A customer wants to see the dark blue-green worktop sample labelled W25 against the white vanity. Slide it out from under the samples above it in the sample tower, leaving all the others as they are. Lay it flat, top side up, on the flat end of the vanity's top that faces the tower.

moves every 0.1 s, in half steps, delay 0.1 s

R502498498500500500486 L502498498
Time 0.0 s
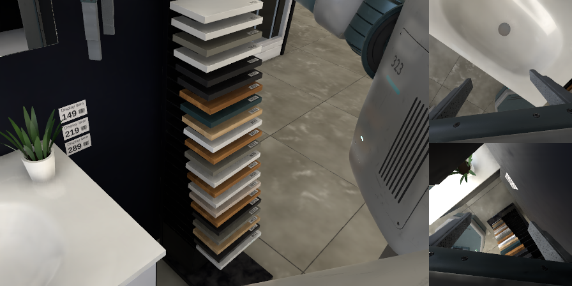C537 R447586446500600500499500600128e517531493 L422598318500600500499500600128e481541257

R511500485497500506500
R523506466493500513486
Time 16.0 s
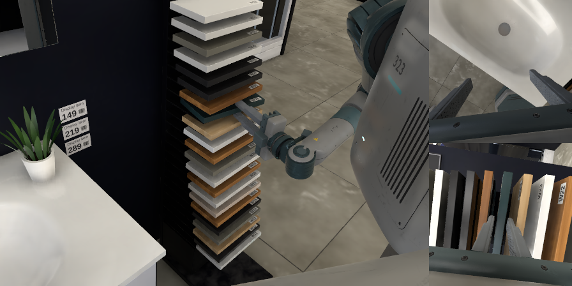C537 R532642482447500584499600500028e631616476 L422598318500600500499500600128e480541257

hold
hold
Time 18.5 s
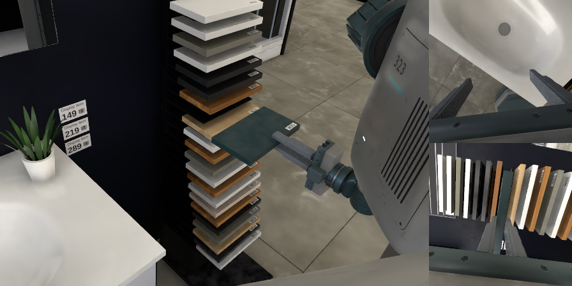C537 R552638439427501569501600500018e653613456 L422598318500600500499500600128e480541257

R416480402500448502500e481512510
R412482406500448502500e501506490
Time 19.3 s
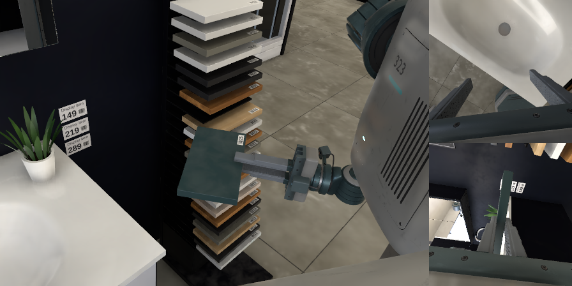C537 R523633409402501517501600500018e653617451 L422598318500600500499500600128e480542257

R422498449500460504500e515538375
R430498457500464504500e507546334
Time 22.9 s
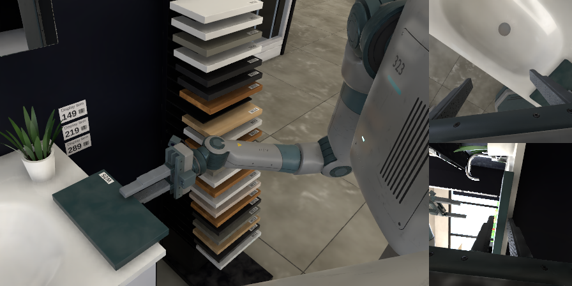C537 R466647388426500432500600500030e600649442 L422598318500600500499500600128e481541257

R532492525
R533478513500494500500
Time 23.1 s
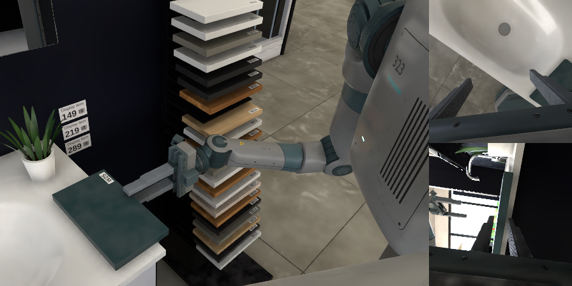C537 R468647390426500432500600500030e602648443 L422598318500600500499500600128e481541257

R526466496500490500500
R511468485500490500500
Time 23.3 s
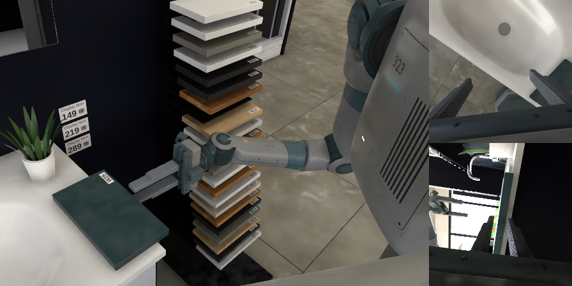C537 R470646391427500432500600500030e605647444 L422598318500600500499500600128e481541257

R494476477
R480486472
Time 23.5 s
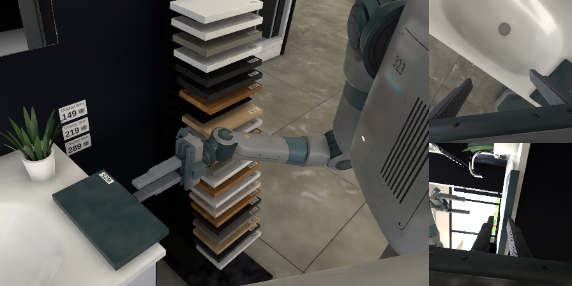C537 R472643391429501430500600500030e604646447 L422598318500600500499500600128e481541257

R475492470
R474496472
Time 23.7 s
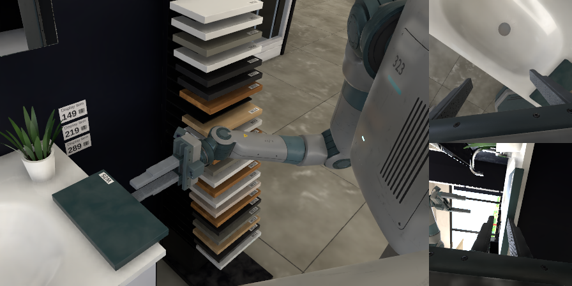C537 R470642389430501429501600500030e602646447 L422598318500600500499500600128e481541257

R476498474
R478498476
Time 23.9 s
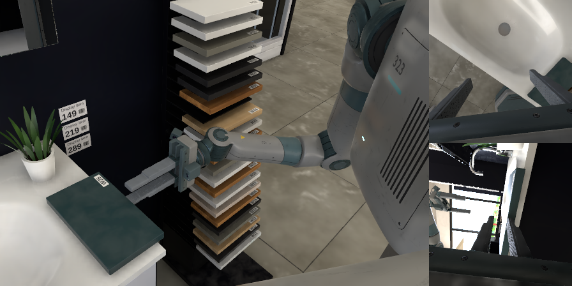C537 R468642386430500429500600500030e600647446 L422598318500600500499500600128e481541257

R484498480
R489498487
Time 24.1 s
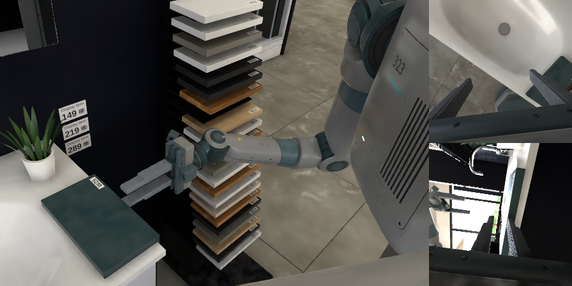C537 R466641385430500429500600500030e598648445 L422598318500600500499500600128e481541257

hold
hold
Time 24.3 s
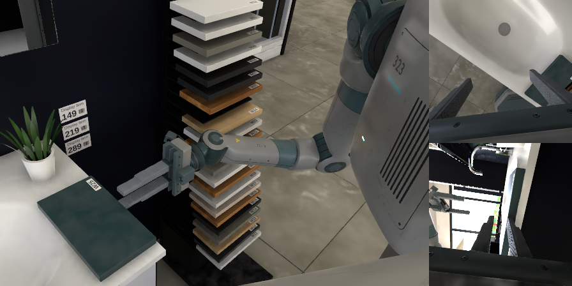C537 R465642383430500429500600500030e596648445 L422598318500600500499500600128e481541257

hold
hold
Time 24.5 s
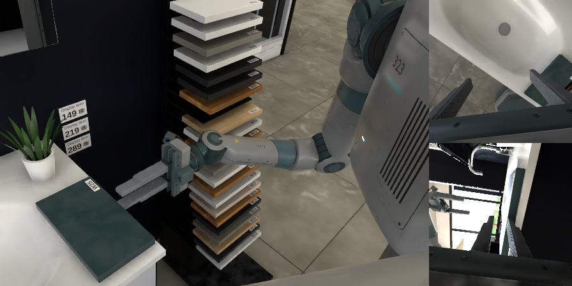C537 R465642383430500429500600500030e596648445 L422598318500600500499500600128e481541257

R513492507
R529484517500500502530
R550460521
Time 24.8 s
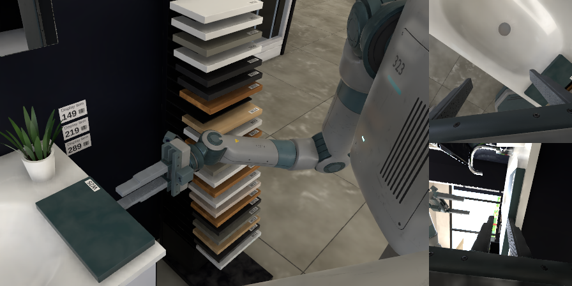C537 R465641383430500429500600500030e596648445 L422598318500600500499500600128e481541257

R567436518500500500540
R576414505500500500540
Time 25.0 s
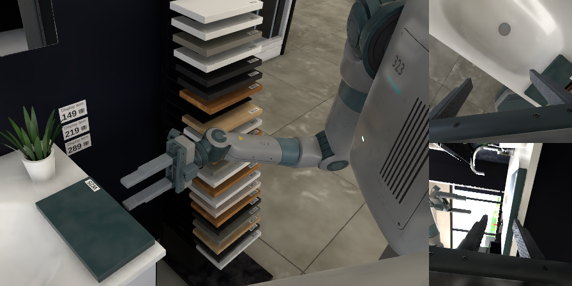C537 R469639385430500429500600500060e600647447 L422598318500600500499500600128e481541257

R575406495500500500540
R561420487500500502528
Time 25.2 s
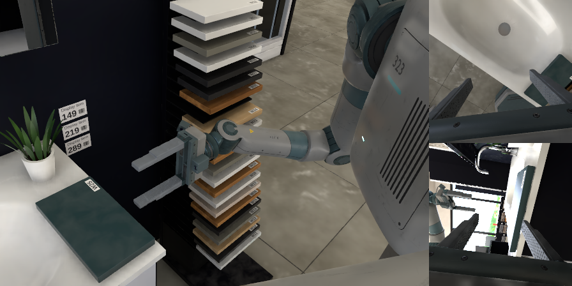C537 R475633386430501429500600500100e605644451 L422598318500600500499500600128e481541257

R543440488
R523464490
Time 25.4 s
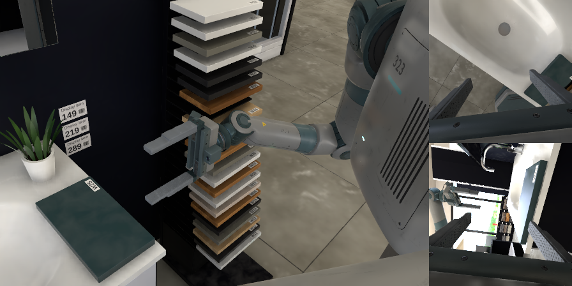C537 R480625385430501429500600501128e609642454 L422598318500600500499500600128e481541257

hold
hold
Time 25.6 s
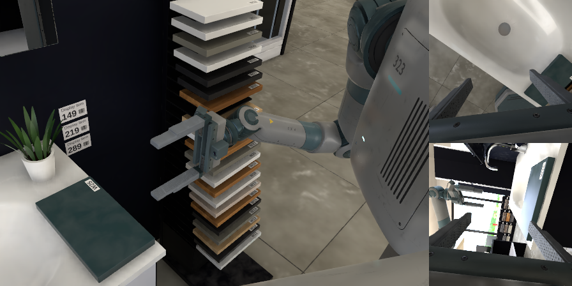C537 R483622385429501429500600501128e610641454 L422598318500600500499500600128e481541257

hold
hold
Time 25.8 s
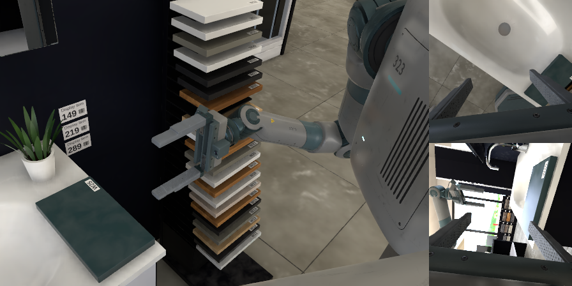C537 R483621384429500429500600501128e610641454 L422598318500600500499500600128e481541257

hold
hold
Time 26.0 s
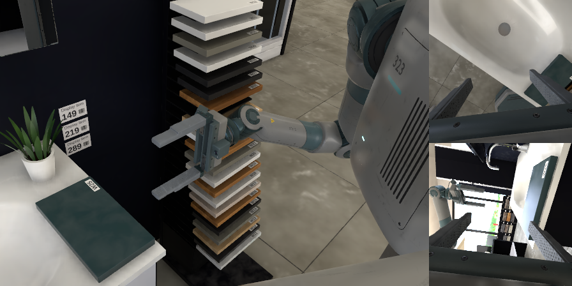C537 R483621384430500429500600500128e610641454 L422598318500600500499500600128e481541257

hold
hold
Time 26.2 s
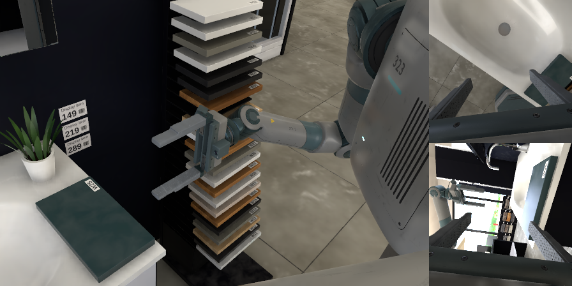C537 R483621384430500429500600500128e610641454 L422598318500600500499500600128e481541257

hold
hold
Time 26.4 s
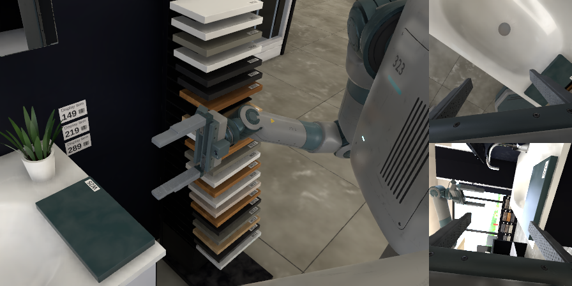C537 R483621384430500429500600500128e610641454 L422598318500600500499500600128e481541257

done
